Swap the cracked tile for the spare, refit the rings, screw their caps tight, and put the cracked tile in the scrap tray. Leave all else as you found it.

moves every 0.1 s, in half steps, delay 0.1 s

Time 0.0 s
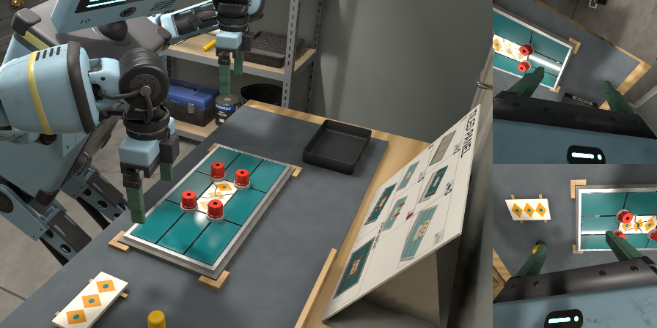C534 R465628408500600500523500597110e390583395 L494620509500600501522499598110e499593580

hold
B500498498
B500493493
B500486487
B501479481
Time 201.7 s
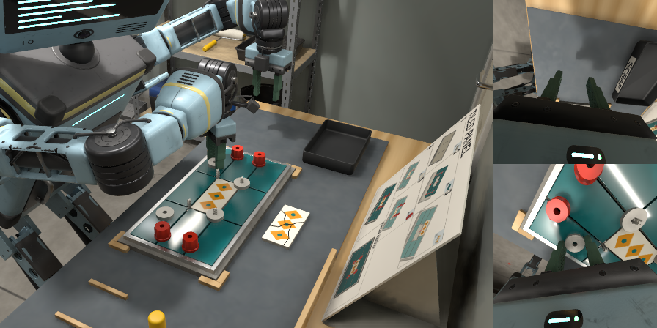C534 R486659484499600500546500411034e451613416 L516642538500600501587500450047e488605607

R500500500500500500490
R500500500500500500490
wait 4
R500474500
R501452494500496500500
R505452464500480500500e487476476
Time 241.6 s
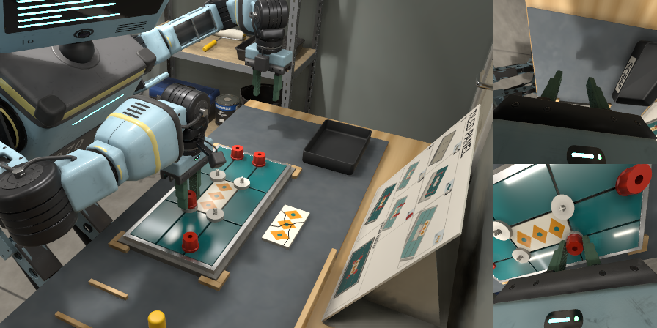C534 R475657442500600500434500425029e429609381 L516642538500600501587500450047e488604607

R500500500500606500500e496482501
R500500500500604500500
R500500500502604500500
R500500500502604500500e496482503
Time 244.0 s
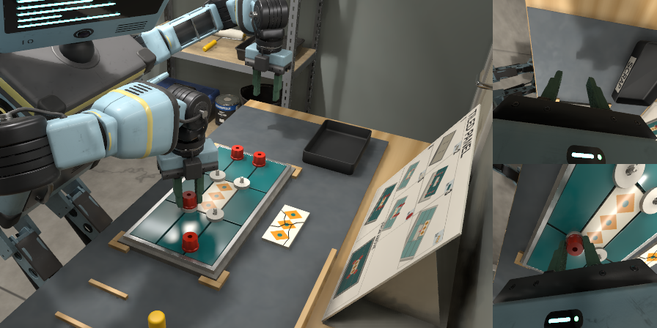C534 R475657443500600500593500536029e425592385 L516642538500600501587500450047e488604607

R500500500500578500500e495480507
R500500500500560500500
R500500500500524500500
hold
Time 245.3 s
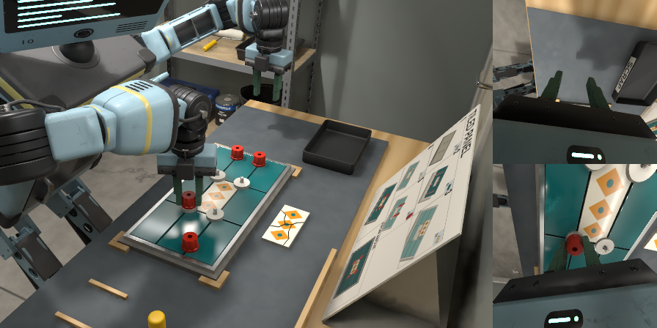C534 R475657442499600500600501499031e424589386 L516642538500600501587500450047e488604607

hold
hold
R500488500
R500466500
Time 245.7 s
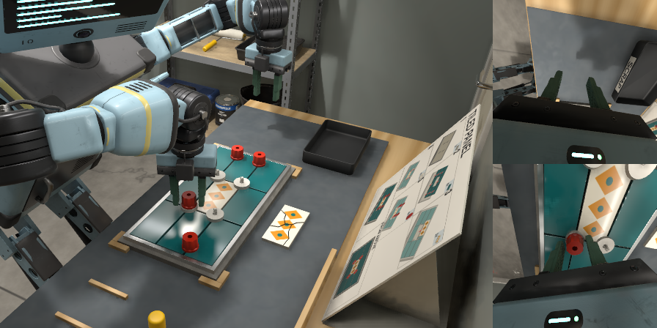C534 R475657442499600500600501498040e424589386 L516642538500600501587500450047e488604607

R499452496500484500500
R500450490500458500500
R502462481500432500503e490502490
R503484475500412500500e493514485
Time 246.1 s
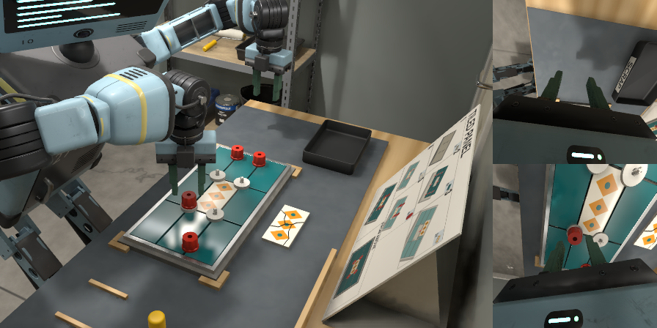C534 R475647441500600500598500519040e422588385 L516642538500600501587500450047e488604607

R505500473500402500500e494524481
R504504471500398500500e494526481
R502502471500398500500
R502502471500398500500
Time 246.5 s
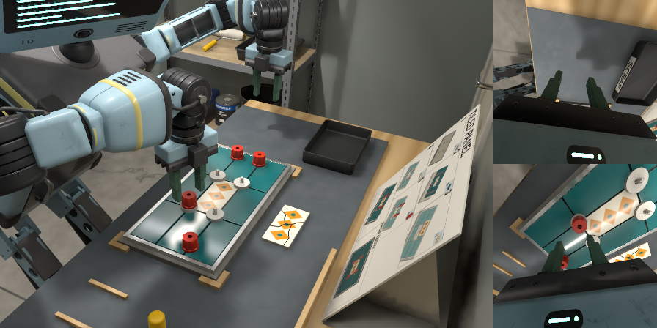C534 R476646435500600500560500580043e420593380 L516642538500600501587500450047e488604607

R503504473498398500500
R505504473498396500500e493518487
R503502473500396500500
R502500471500396500500
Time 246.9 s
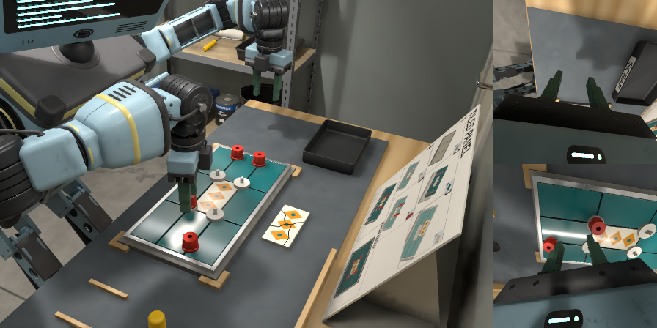C534 R477647429500600500488500599043e419598377 L516642538500600501587500450047e488604607

R502502471498396500500
R504504471498398500500e492514489
R504504471500398500500e490510490
R503500473500396500500
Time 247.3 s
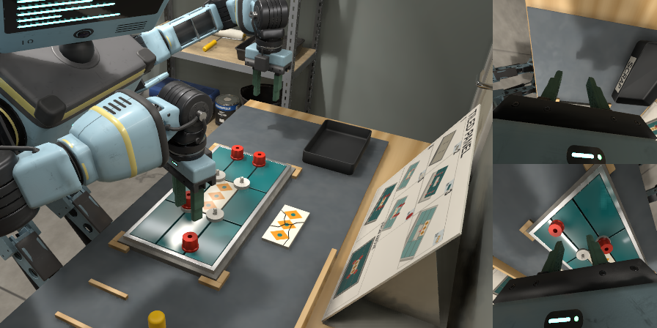C534 R478648422499600500422500563043e417602374 L516642538500600501587500450047e488604607

R503502473500396500500
R504504471500398500500
R503502473500404500500e492514491
R502502477498414498500e493508493
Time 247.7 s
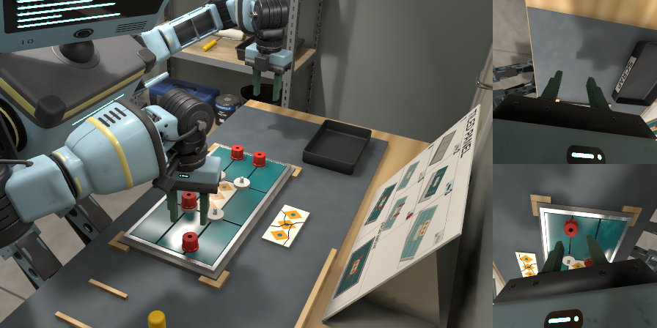C534 R478648416499600500400499492043e416607372 L516642538500600501587500450047e488604607

R503500485498440498500e493502495
R501502494500472500500
R500500498
hold
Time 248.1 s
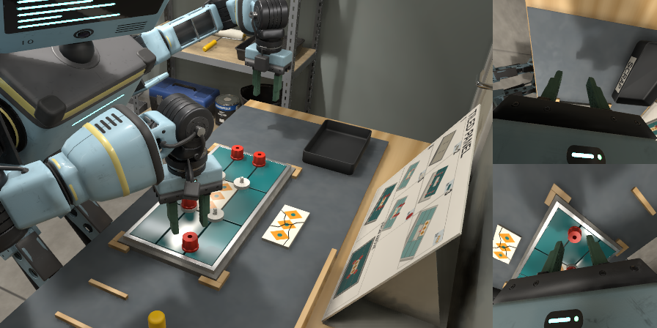C534 R479648414500600500410500457043e415607372 L516642538500600501587500450047e488605607

R500500500500500500500
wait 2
R502516500
R502532500
R502542500
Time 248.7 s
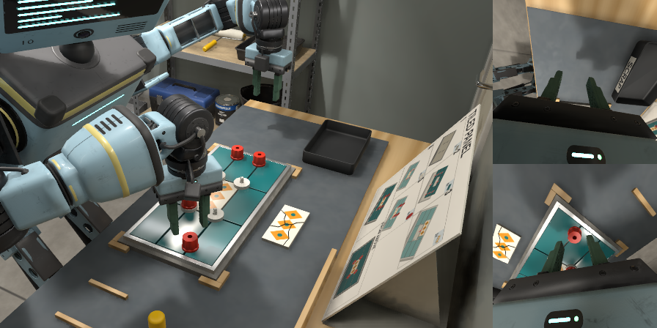C534 R479650413500600500410500457043e416609371 L516642538500600501587500450047e488605607

R500542500
R500534500
R500520500
R500510500
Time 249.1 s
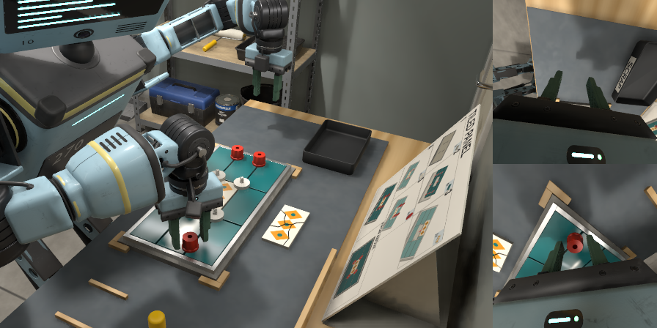C534 R479658413500600500410500457043e415613371 L516642538500600501587500450047e488605607

hold
hold
R500498500500500500460
R500498500500500500460
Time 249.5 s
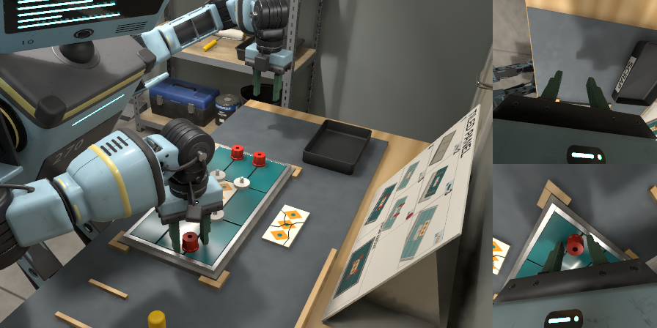C534 R479659413500600500410500457043e415613371 L516642538500600501587500450047e488605607

R500500500500500500460
R500500500500500500470
hold
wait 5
R500480500
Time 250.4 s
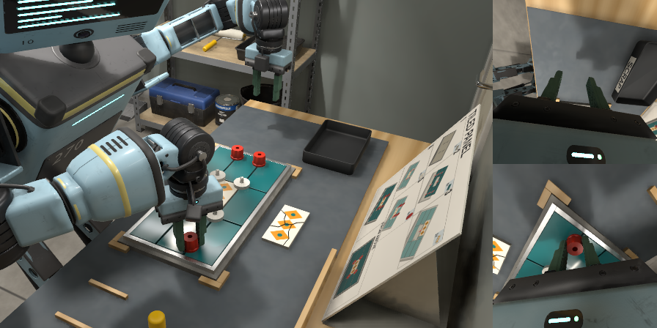C534 R479659413500600500410500457027e415613371 L516642538500600501587500450047e488605607

R500460502500496500500
R504446509500482500500e511470512
R508448519500462500500e515472515
R514466532500436500500e524484520
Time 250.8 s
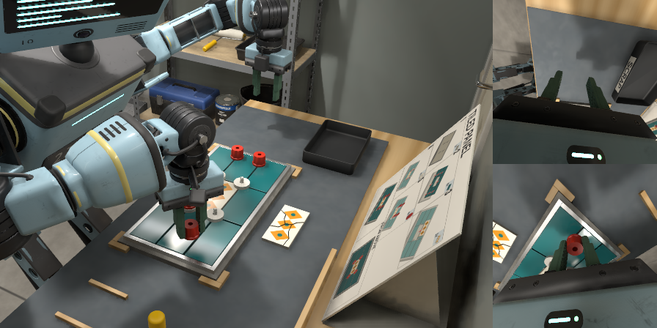C534 R480649415500600500417500445027e417608373 L516642538500600501587500450047e488604607

R518490541500416500500e533496524
R521500543500406500500
R521500543500406500500
R521500543500406500500
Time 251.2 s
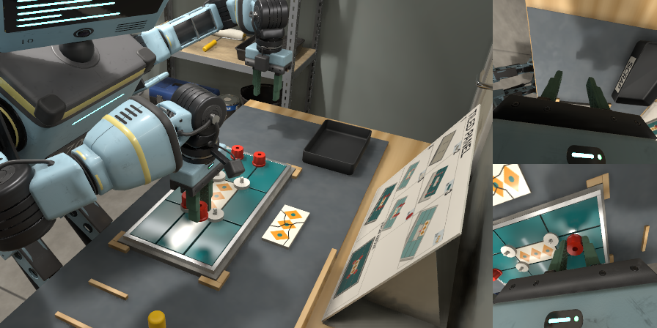C534 R484647424499600500469500405027e425608378 L516642538500600501587500450047e488604607

R521500543500406498500e532500528
R519502543500406498500e530502527
R518506541500410500500e530504529
R514516530500436500500
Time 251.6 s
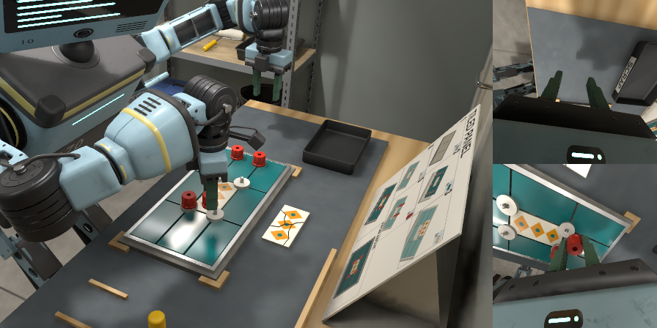C534 R488648434500600500537500407027e431609384 L516642538500600501587500450047e488604607

R507528515500466500500
R503518505500486500500
R500508502
hold
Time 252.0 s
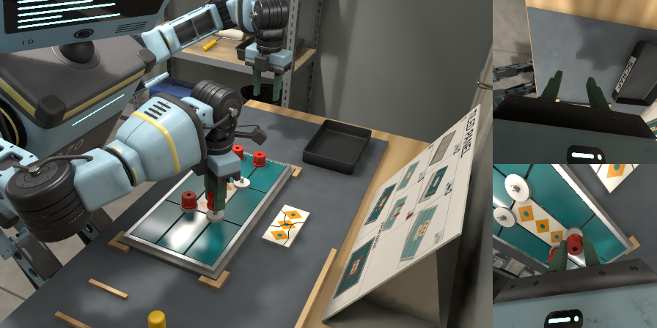C534 R489652436500600500551500414027e433611385 L516642538500600501587500450047e488604607

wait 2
R500506500
R502512502
R502514502
R500510500500498500500
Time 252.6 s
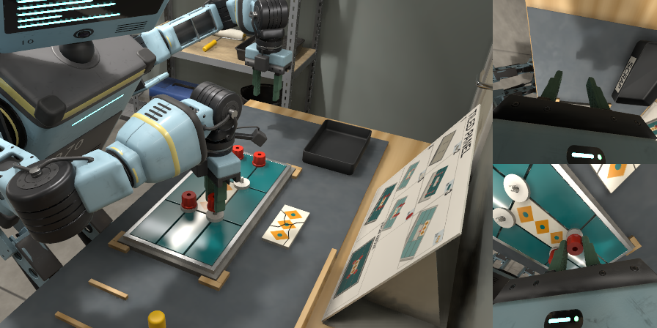C534 R489653436500600499551500414027e433612385 L516642538500600501587500450047e488605607

R500506500
hold
hold
R500504500502550500500
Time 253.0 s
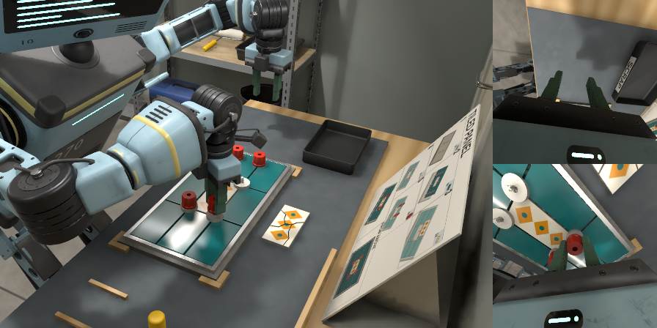C534 R489654436500600499552500414027e433613385 L516642538500600501587500450047e488604607

R500504500502598500500e500494500
R500504500500618500500
R500504500500620500500
R500504500502620500500e498492498
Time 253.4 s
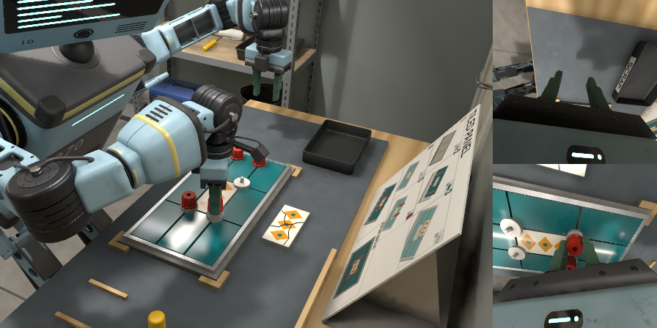C534 R489654436499600499476499403027e433612385 L516642538500600501587500450047e488605607

R500504500500620500500
R500504500500620500500e496490499
R500504502500620498500
R500504502500620498500e496488499
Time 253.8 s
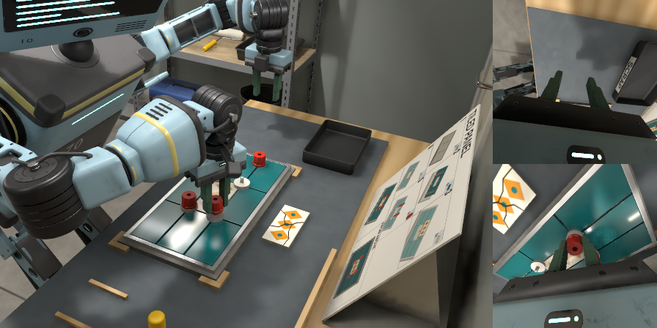C534 R489654436499600500409499458027e432609385 L516642538500600501587500450047e488604607

R500504502500618498500
R502504502500618500500e496490499
R502504502500620500500
R502504502500620498500e498486502
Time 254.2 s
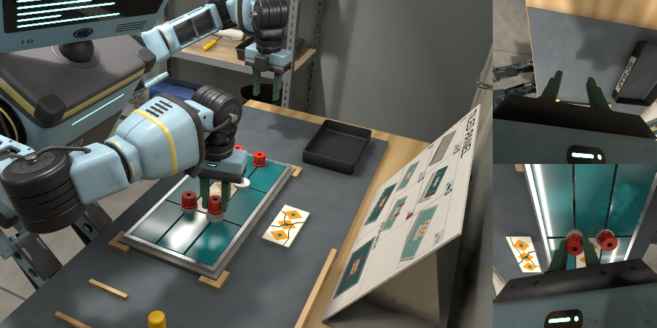C534 R489654436499600500415500553027e432607385 L516642538500600501587500450047e488604607

R502504502500618498500
R502504502500618500500e496486501
R502504502500620498500
R502504502500620498500
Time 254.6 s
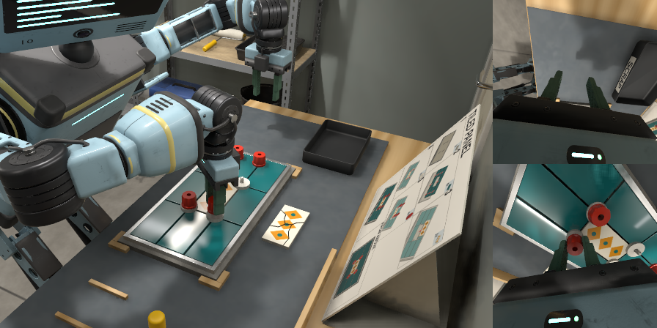C534 R489654436499600500477500597027e431604386 L516642538500600501587500450047e488604607

R502504502500620500500e496484503
R502504502500618500500
R502504500500618498500
R502504500500618498500e494482501
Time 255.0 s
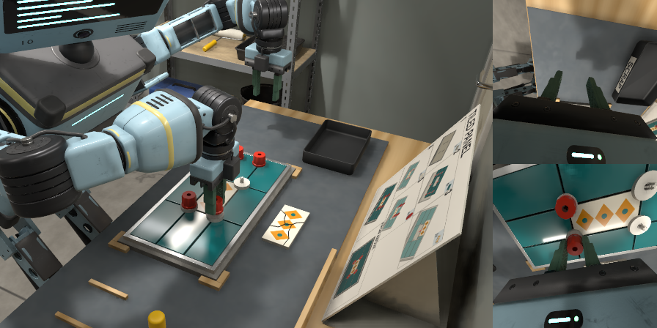C534 R489654436500600500560500580027e430601386 L516642538500600501587500450047e488605607

R502504500500620500500
R502504500500620500500e497482505
R502504500500618500500
R502504500500618500500e495476507
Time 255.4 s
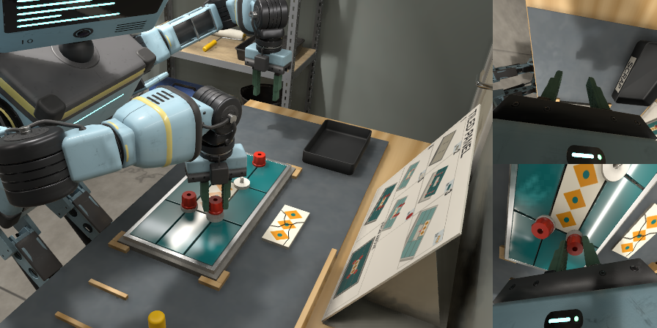C534 R489654436499600500600501504027e430597387 L516642538500600501587500450047e488604607

R502504500500610500500
R502504500500570500500
R502504500500526500500
hold
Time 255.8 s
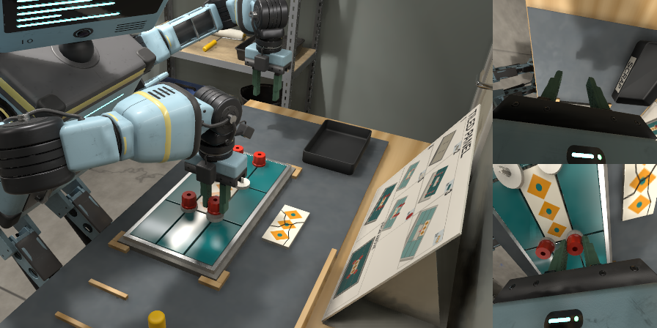C534 R489655436499600500588500452027e429594388 L516642538500600501587500450047e488604607

hold
R500504500500500500515
R500504500500500500511
hold
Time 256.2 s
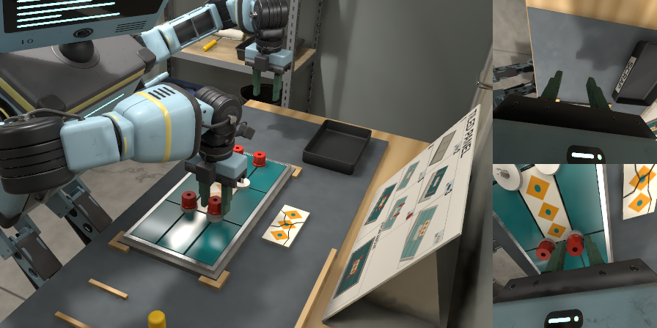C534 R489655436499600500588501452038e429594388 L516642538500600501587500450047e488604607

hold
R500498500500490500500
R502498500500450500500
R502500500500406500500e503516495
